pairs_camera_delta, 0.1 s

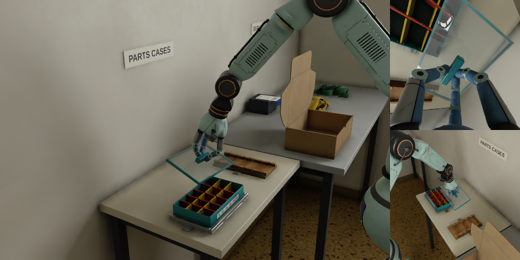R 23 78 1211, -30 84 45, -79 -48 37, 8, tips 0 -20 146, 4 6 145, -7 6 143. Base. Camera 626, -3 -93 -35

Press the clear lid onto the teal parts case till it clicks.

position x=+5 y=+23 z=-53 rotation rx=-4.4 ry=+3.4 rz=-7.8 grip=+5 thumb thumb_x=+0 thumb_y=+27 thumb_z=-16 index index_x=-18 index_y=-24 index_z=-20 middle middle_x=+16 middle_y=-17 middle_z=-14
